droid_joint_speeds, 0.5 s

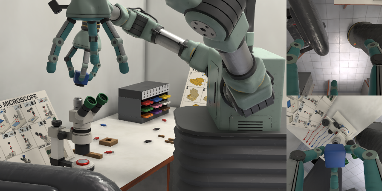R joints 114 30 -87 94 -116 117 44, 522 -122 387, 20 5 -98, -94 30 -17, 43, tips 0 -30 146, 29 16 146, -22 13 145. L joints 151 50 -126 76 -120 149 -131, 427 421 505, -1 0 -100, 0 -100 0, 142, tips 0 82 147, 71 -41 147, -71 -41 147. Torso joints 335. Base. Camera 317 1349 638, 0 -98 -21, -100 0 2

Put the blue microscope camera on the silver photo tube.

[-0.01, 0.00, 0.00, 0.02, -0.01, -0.02, 0.00, 0.80, 0.000, 0.000, 0.000, 0.000, 0.000, 0.000, -0.003, -0.002, 0.000, 0.00, 0.00, 0.00, 0.00, 0.00, 0.00, 0.00, 0.00, 0.000, 0.000, 0.000, 0.000, 0.000, 0.000, 0.000, 0.000, 0.000, 0.000, 0.000, 0.000, 0.000]
